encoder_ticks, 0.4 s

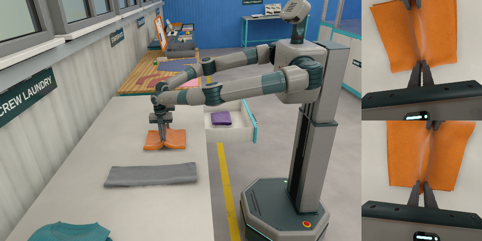R joints 81 7 -96 44 89 -78 -51, 781 -79 855, 0 0 -100, 100 -1 0, 12. L joints 82 5 -100 41 93 -77 -55, 786 79 856, 0 0 -100, -100 1 0, 6. Torso joints 741. Base. Camera 588 1362 1632, 6 -89 -46, -100 -3 -6
2970,2123,951,2547,3059,1161,1464,12,2983,2105,908,2510,3106,1174,1425,6,741,0,0,2048

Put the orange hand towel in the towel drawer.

3025,2158,957,2635,3074,1123,1512,7,3041,2146,914,2610,3117,1140,1479,7,741,0,0,2048
